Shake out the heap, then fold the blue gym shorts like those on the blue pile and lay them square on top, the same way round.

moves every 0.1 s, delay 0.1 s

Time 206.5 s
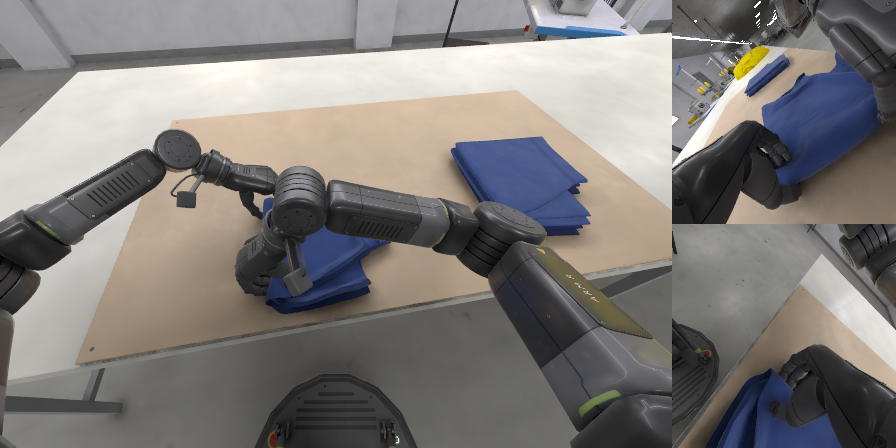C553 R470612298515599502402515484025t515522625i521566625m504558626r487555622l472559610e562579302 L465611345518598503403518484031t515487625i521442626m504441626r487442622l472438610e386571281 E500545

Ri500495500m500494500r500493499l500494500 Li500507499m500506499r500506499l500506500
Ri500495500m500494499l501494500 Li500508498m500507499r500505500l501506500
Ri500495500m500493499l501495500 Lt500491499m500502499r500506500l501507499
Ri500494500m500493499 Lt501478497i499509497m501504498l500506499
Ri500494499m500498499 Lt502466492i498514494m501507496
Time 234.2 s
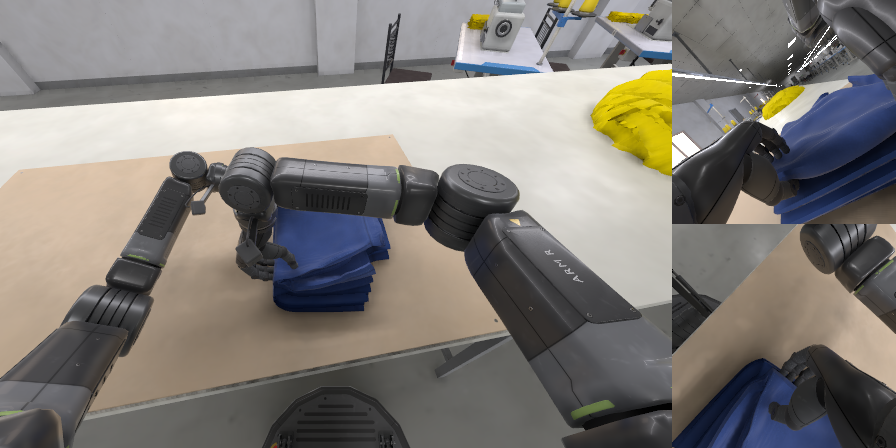C550 R472611314549587507414550489038t515520624i521573625m505573625r488574622l473575609e546561309 L471610361554584507417554489038t515480625i521427625m504427625r488427622l472425609e410600285 E500545

R495486498e497481501 L494487498
R494485498500500502500e497481501 L493485498500500502500t500499500
R494485498 L493485498
R495486498500500502500 L494486498500500502500
R495485499500500502500e496490500 L494485498500500502500
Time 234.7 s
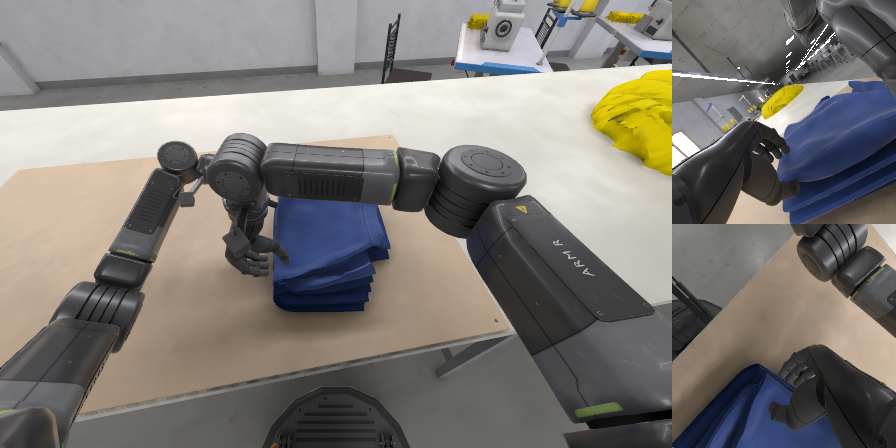C550 R469604314547588507413547488038t515520624i521573625m505573625r488574622l473575609e544554309 L467604361551586507415552488038t515480625i521427625m504427625r488427622l472425609e407597286 E500545

R495486498500500502500e497484500 L494485498
R499483497500501504500e504483500 L492483496499499503500
R506477495499502507500e517488502 L488480492498496506500
R513473495499504510500 L485476490498494508500
R516473495499504510500 L485477490498493509500
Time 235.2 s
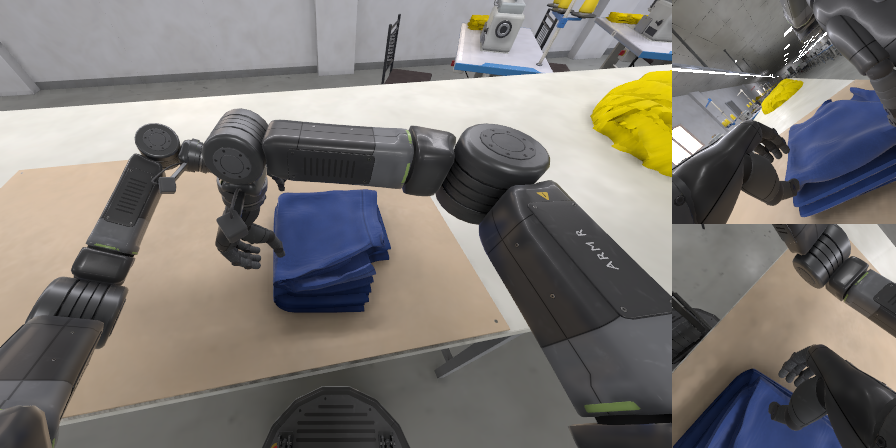C550 R469594312538592505408538490038t515520624i521573625m505573625r488574622l473575609e550547310 L461595358544590508412544483038t515480625i521427625m504427625r488427622l472425609e401592285 E500545

R515472495499504510500 L485474491498493509500
R514473494499504510500 L485477490497493509500
R514473495499504510500 L484476490498494508500
R514474495499504510500 L484477490498494509500e485480497
R521478495499504508500 L485480489498493508500
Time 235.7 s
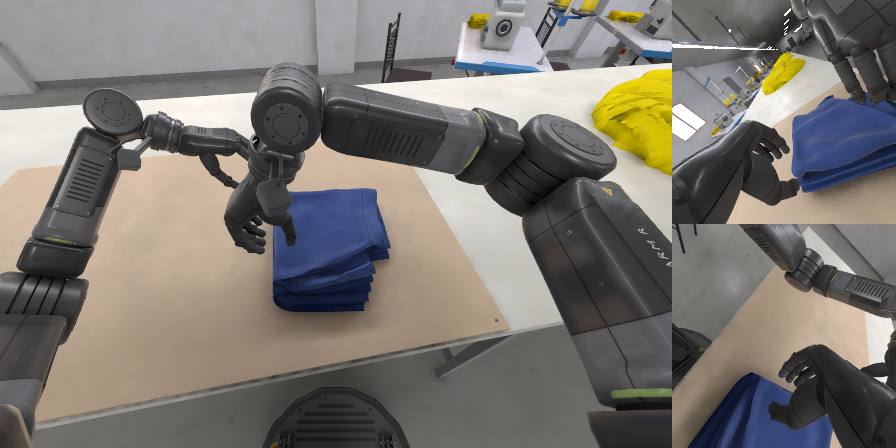C550 R476580310520598501402520497038t515520624i521573625m505573625r488574622l473575609e565545309 L451583354528596509409529471038t515480625i521427625m504427625r488427622l472425609e392583284 E500545

R534485496500505505500e537506494 L485486487497493506500
R543492497500506503500 L485492486497493504500
R545494498500507503500 L485492486498493504500
R545493498500507503500 L485493486498493504500
R545493498500506503500 L484493486497493504500
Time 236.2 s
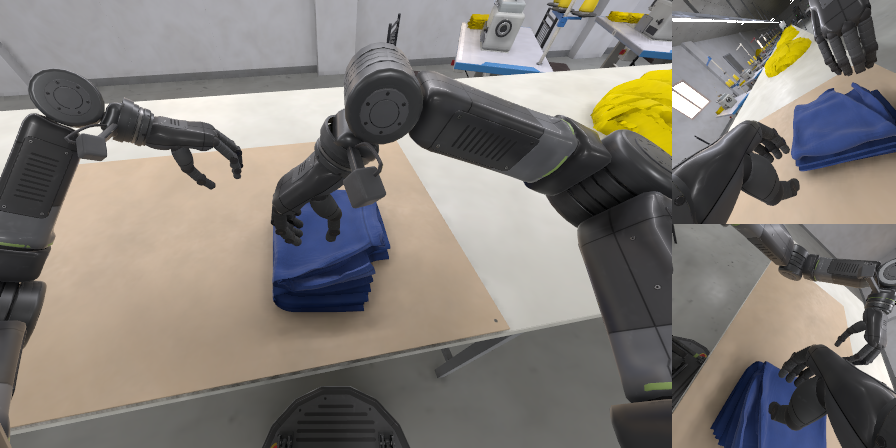C550 R496575309512599500401512508038t515520624i521573625m505573625r488574622l473575609e587549303 L442578347518598508412519457038t515480625i521427625m504427625r488427622l472425609e384579278 E500545

R545493498500506502500 L484493486497493504500
R544494497500506502500 L485493486498493504500
R545494498500507502500e541501472 L484493486498492504500
R545493498500506503500e541501468 L484492486498492504500
R545493498501506503500 L485492486497493504500
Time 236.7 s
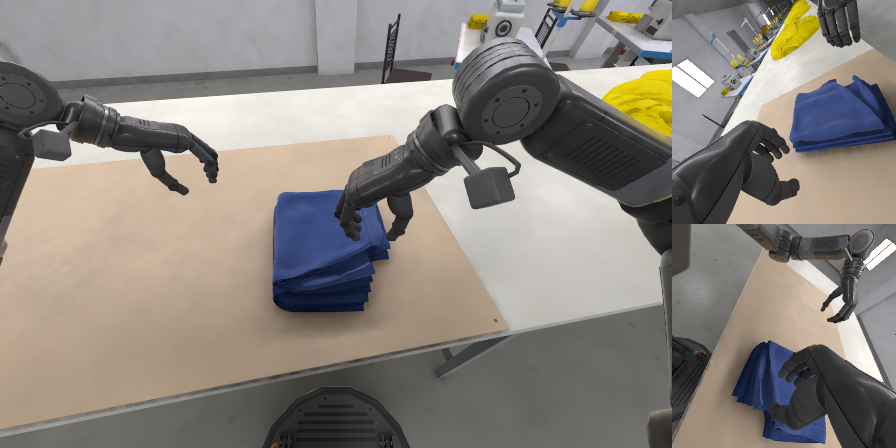C550 R519572308507600499402507520038t515520624i521573625m505573625r488574622l473575609e610550289 L433575340510599506417511445038t515480625i521427625m504427625r488427622l472425609e378575271 E500545

R544493497501506503500 L485493486497493503500
R544493498500507502500 L485493486498493503500
R544493498500507502500 L484493486498493504500
R544494498500506502500 L484493486497493504500
R544494498500506503500 L484493486497493504500
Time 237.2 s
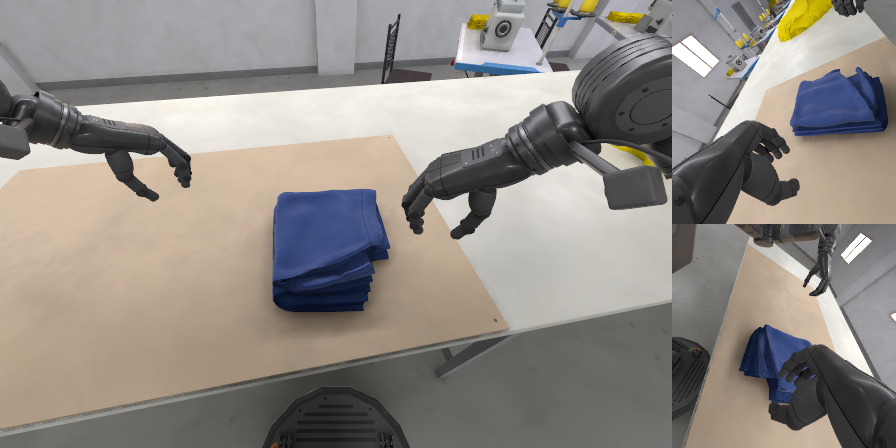C550 R542569307502600500405502531038t515520624i521573625m505573625r488574622l473575609e627552268 L424572333503600502425503434038t515480625i521427625m504427625r488427622l472425609e372570265 E500545

R535495498500505502500 L488494489498494503500
R517497498 L494497494
R504499500
hold
hold
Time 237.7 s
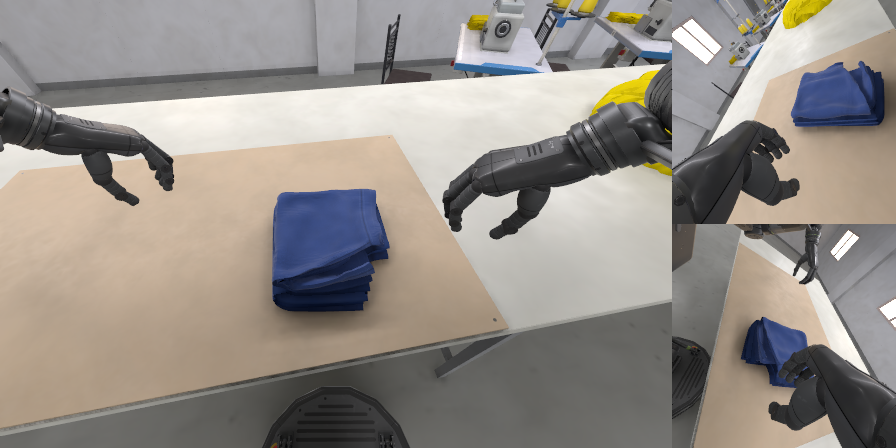C550 R551568306500600500406500535038t515520624i521573625m505573625r488574622l473575609e631552259 L420571331500600500429500430038t515480625i521427625m504427625r488427622l472425609e370568262 E500545

hold
R500499499
L500498499
L500498500
hold
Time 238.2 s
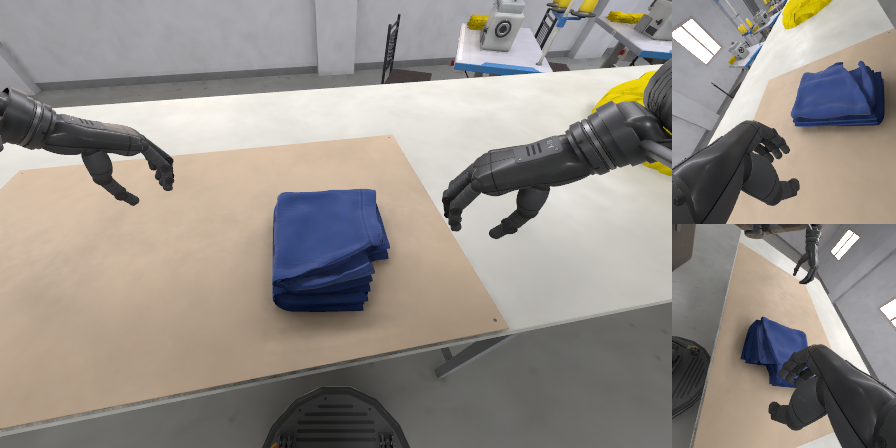C550 R551568307500600500406500535038t515520624i521573625m505573625r488574622l473575609e631552259 L420570331500600500429500430038t515480625i521427625m504427625r488427622l472425609e370568262 E500545

hold
hold
R493504500498504500500t500494500i500506500m499506500r500506500l500506500
R486508501496508499500t500488500i500512500m499511500r500512500l500512500
R482511501495510498500t500484500i500516500m500515500r500516500l500515499
R482510501496510498500t500483500i500517500m500517500r500516500l500514497e492498516
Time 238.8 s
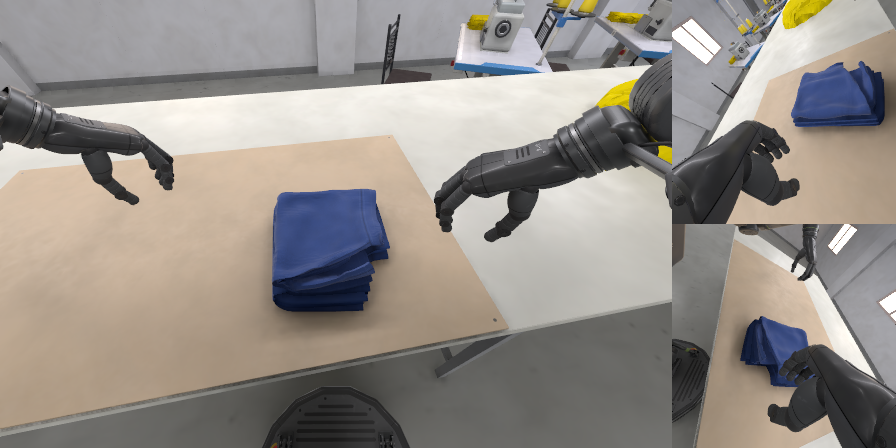C550 R547570307501600496409503542055t515512624i521582625m504582625r488583622l472585609e629552264 L420570331500600500429500430038t515480625i521427625m504427625r488427622l472425609e370568262 E500545

R483510500496510498500t500483500i500515500m500517500r500517499l500513496e492497515
R484509500495510498500t500484499i500513500m500516500r500516499l500512495
R483510500495510498500l499509496
R483510501495510498500t500495499i500505499
R484510501495510498500
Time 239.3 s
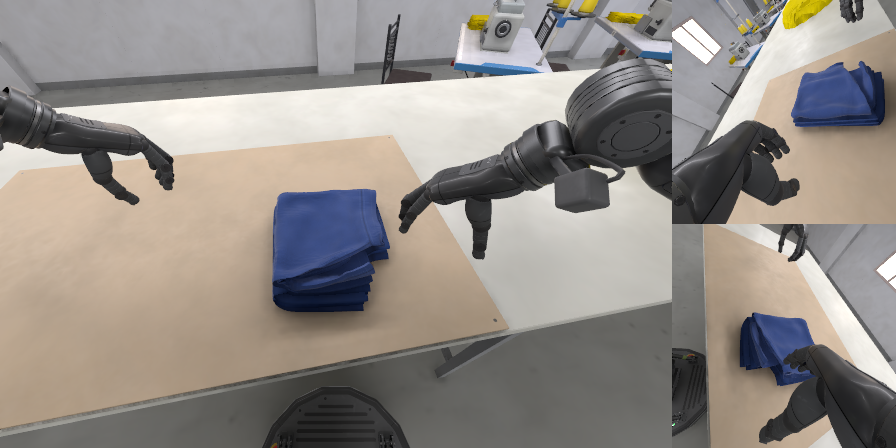C550 R538576307503599486419511557096t515489623i521603625m504605626r488606621l472604603e624552273 L420571331500600500429500430038t515480625i521427625m504427625r488427622l472425609e370568262 E500545

R484510500496510498500
R484510500496510498500
R484510500496510498500
R484510500495510498500
R484510500495510498500
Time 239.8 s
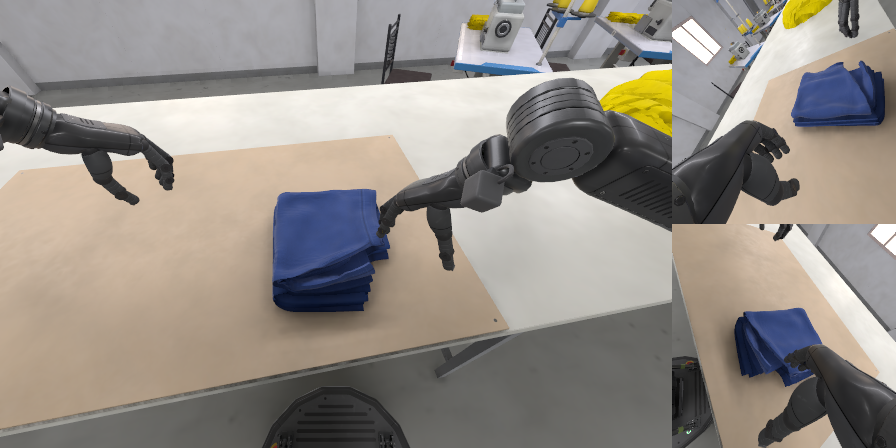C550 R529582307504597477432519570096t515488623i521605624m504606626r488607621l471605602e616553283 L420571331500600500429500430038t515480625i521427625m504427625r488427622l472425609e370568262 E500545

R484510501495509498500
R484510500496509498500
R484510500496510498500
R484510500495510498500
R484510500495510498500
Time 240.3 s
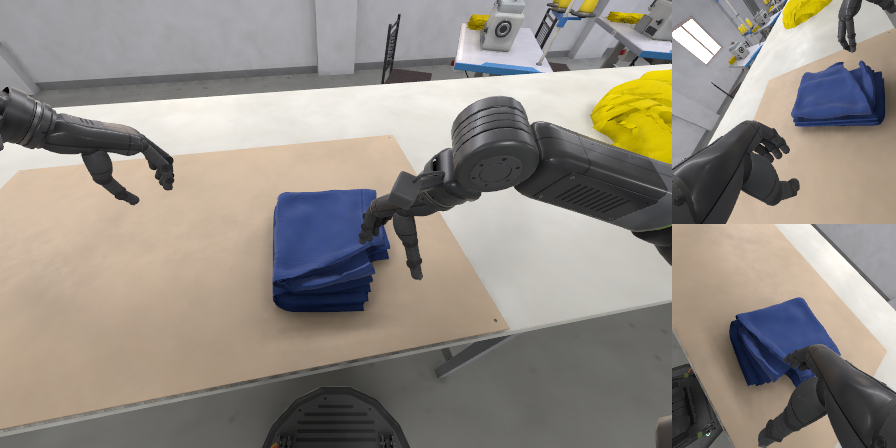C550 R520588308503595468446529579096t515488623i521605624m504606626r488607621l471605602e607554291 L420571331500600500429500430038t515480625i521427625m504427625r488427622l472425609e370568262 E500545

R484510500496510498500
R485510500496510498500
R486509500496509499500
R491506500497506499500
Re496497503
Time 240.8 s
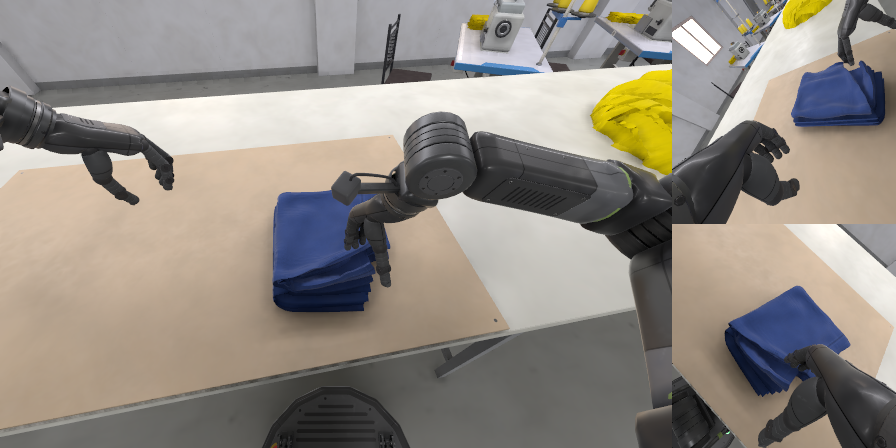C550 R512593308499591460461537584096t515488623i521605624m504606626r488607621l471605602e599555297 L420571331500600500429500430038t515480625i521427625m504427625r488427622l472425609e371568262 E500545

hold
hold
hold
hold
R500507498
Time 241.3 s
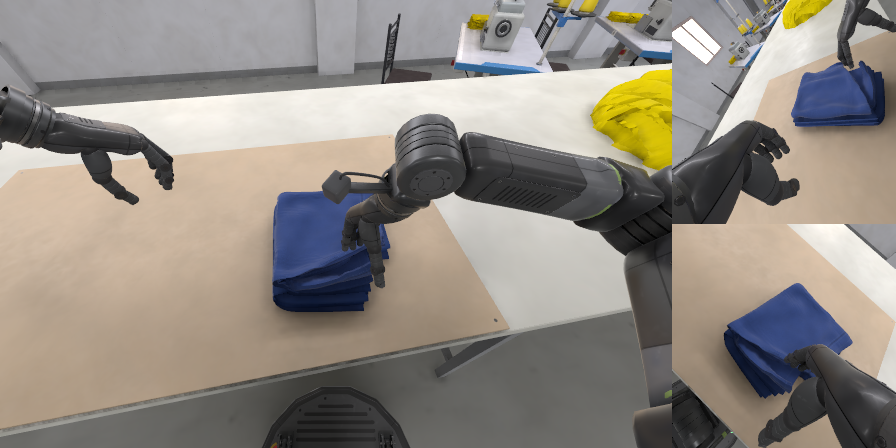C550 R511593308500591459462538585096t515488623i521605624m504606626r488607621l471605602e599554297 L420570331500600500429500430038t515480625i521427625m504427625r488427622l472425609e371568262 E500545

R499515496
R499519495
R500518495
R501514495
R501509495
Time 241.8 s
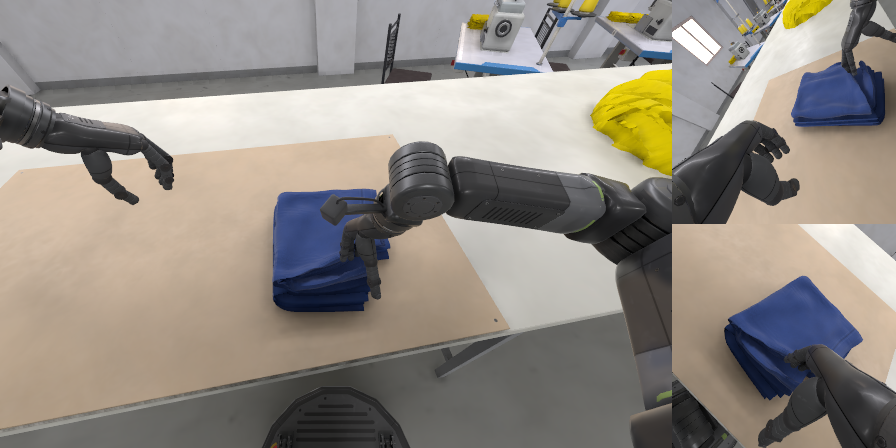C550 R511602306500591459462538585096t515488623i521605624m504606626r488607621l471605602e599559297 L420570331500600500429500430038t515480625i521427625m504427625r488427622l472425609e371568262 E500545

R502508495
R502508494
R503505492
R503501489
R503500487
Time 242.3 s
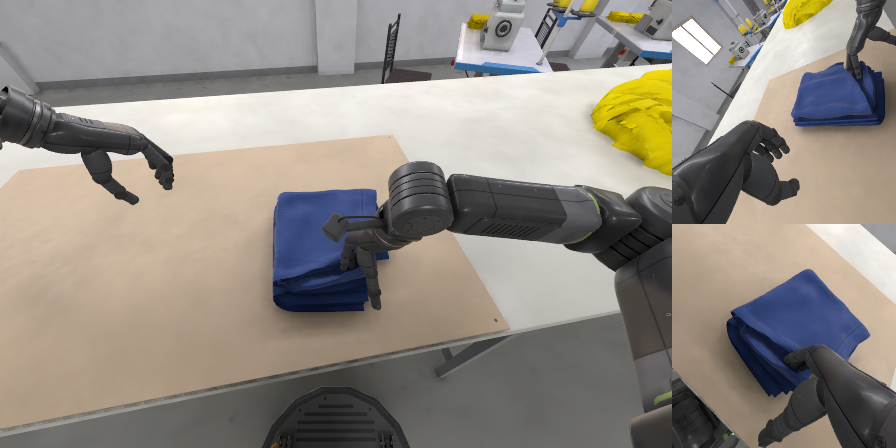C550 R511605303500591459462538585096t515488623i521605624m504606626r488607621l471605602e600561296 L420570331500600500429500430038t515480625i521427625m504427625r488427622l472425609e371568262 E500545

R503500487
R503500487
R503500488
R503500488
R503499489
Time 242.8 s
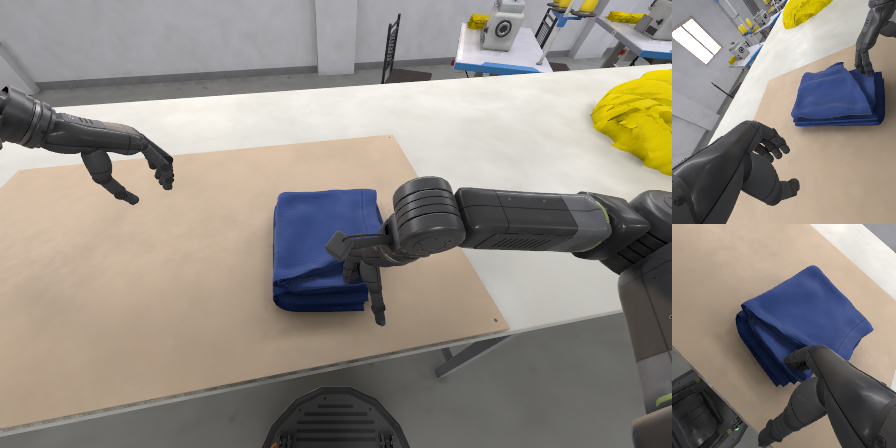C550 R512606297500591459462538585096t515488623i521605624m504606626r488607621l471605602e601562295 L420570331500600500429500430038t515480625i521427625m504427625r488427622l472425609e371568262 E500545

R503499489
R502499490
R502500490
R502500490
R502499493
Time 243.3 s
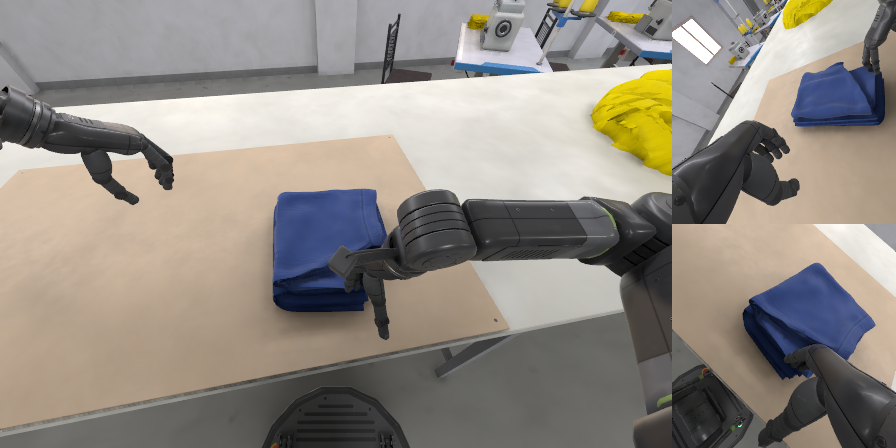C550 R513606291499591459462538585096t515488623i521605624m504606626r488607621l471605602e602562295 L420570331500600500429500430038t515480625i521427625m504427625r488427622l472425609e371568262 E500545

R502499497
hold
hold
R502499495 L501498498t500502500i500498500m500497500r500497500l500497500
R503499490 L500498497t500507500i500492500m500492500r500492500l501494500
R504499487 L500497497t500513500i500487500m500487500r500487500l500487500
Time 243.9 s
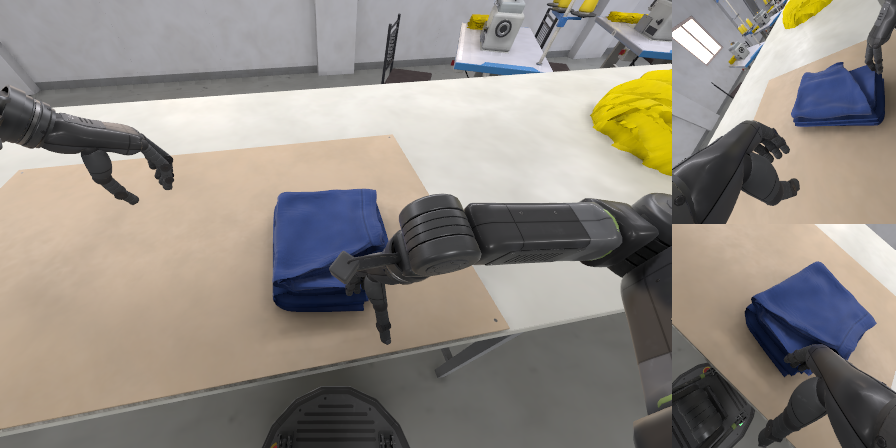C550 R514606290500591459462538585096t515488623i521605624m504606626r488607621l471605602e602562294 L420570330500600500429500430041t515481625i521426625m504425625r488425622l472423609e370568262 E500545

R505498487e504496498 L501497497t500516500i500484500m500484500r500485500l500485499
R506491492 L500497496t500517500i500483500m500483500r500484500l500486496
R507483497 L500497495t500517499i500484500m500483500r500483500l500488495
R508478499 L499497495t500514498i499489499m500486500r500489500l499489495
R509477500501499501500 L499496494i500493498r500492499
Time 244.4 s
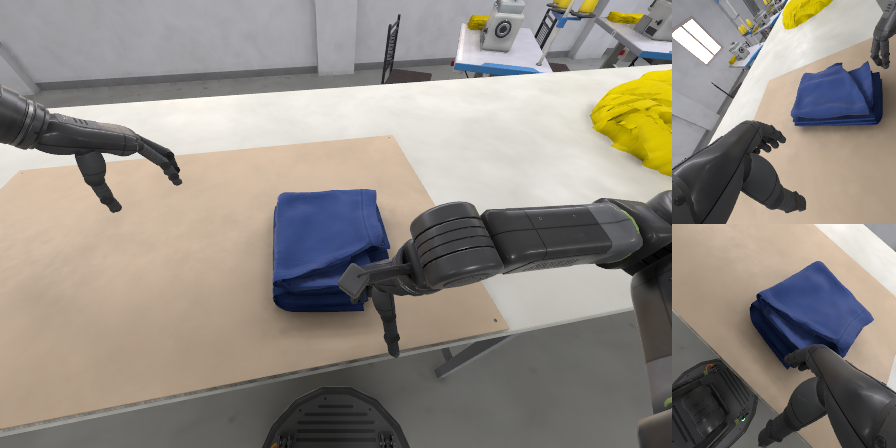C550 R516602286499591459462537585096t515488623i521605624m504606626r488607621l471605602e605558293 L420570329500600500428500430092t515507625i521399626m504399626r488399622l473402606e370567260 E500545

R516477506504495501500 L499496493i500497499r500495499l500495497
R523477512507491502500 L499496491
R527477514509489502500 L498495491
R528476514509489502500 L498495490
R527476514509489502500 L498496491
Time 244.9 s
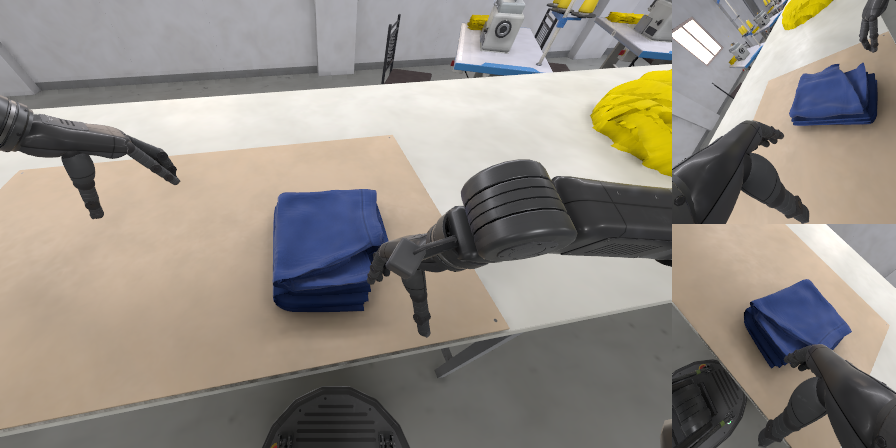C550 R526590291502595470450527582096t515488623i521605624m504606626r488607621l471605602e617552282 L418568325500600500429500430096t515512623i521394624m504394626r487393621l473397603e368566256 E500545

R526476515509489502500 L497497491
R527477515509489502500 L497497491
R527477515509489503500 L497496491
R527477515509489503500 L498496491
R527477515509489502500 L498496491
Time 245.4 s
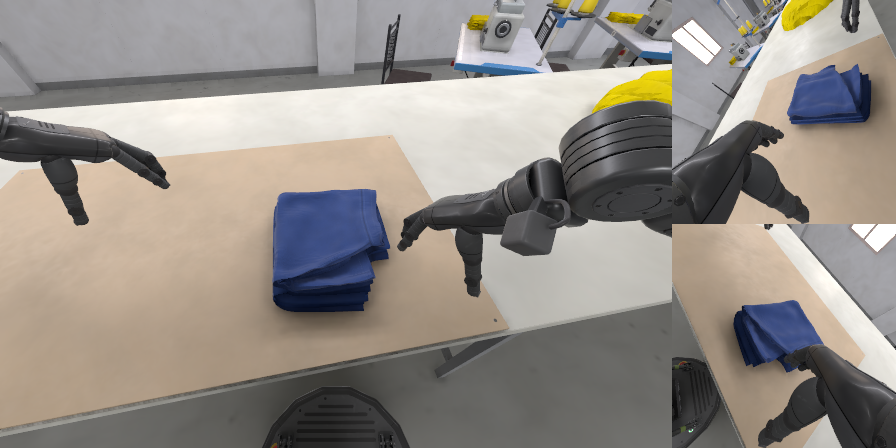C550 R540578300502599486434511574096t515488623i521605624m504606626r488607621l471605602e628550265 L416567321500600500429500430096t515512623i521394624m504394626r487393621l473397603e365563251 E500545

R527477515510489502500 L497496491
R525479514509490502500 L497497492
R516486509506493501500 L499498495
hold
hold
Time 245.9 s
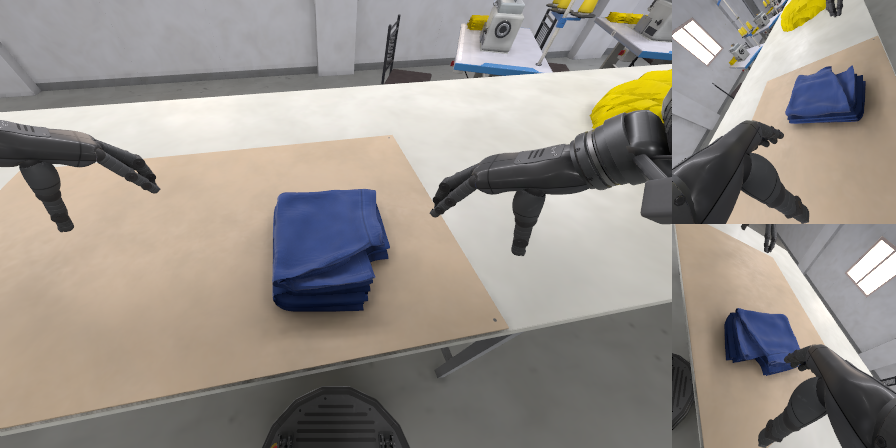C550 R551568307500600501422499563096t515488623i521605624m504606626r488607621l471605602e632550256 L415565317500600500429500430096t515512623i521394624m504394626r487393621l473397603e364561247 E500545

hold
hold
hold
L499500500
hold
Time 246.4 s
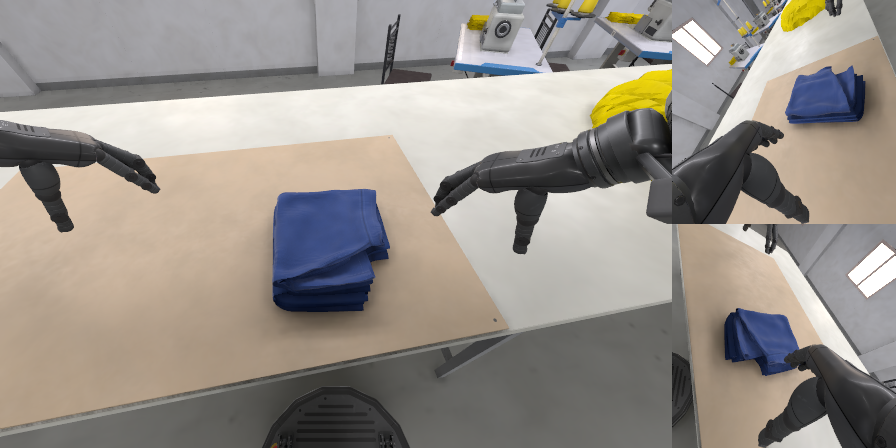C550 R551568307500600500422500563096t515488623i521605624m504606626r488607621l471605602e632550256 L415566317500600500429500430096t515512623i521394624m504394626r487393621l473397603e364561247 E500545

hold
hold
hold
hold
hold
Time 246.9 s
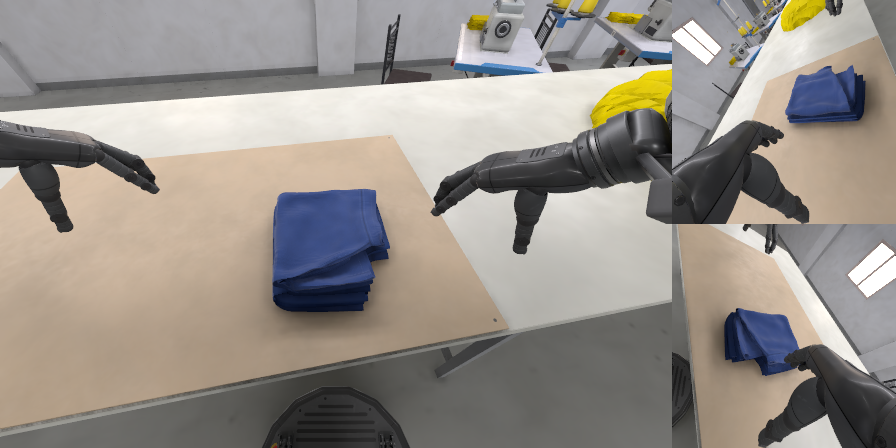C550 R551568307500600500422500563096t515488623i521605624m504606626r488607621l471605602e632550256 L415566317500600500429500430096t515512623i521394624m504394626r487393621l473397603e364561247 E500545

hold
hold
hold
hold
hold
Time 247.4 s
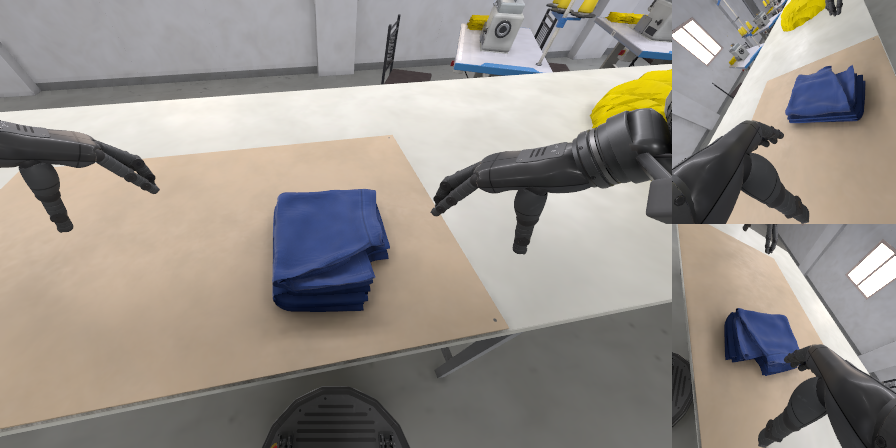C550 R551568307500600500422500563096t515488623i521605624m504606626r488607621l471605602e632550256 L415566317500600500429500430096t515512623i521394624m504394626r487393621l473397603e364561247 E500545

done
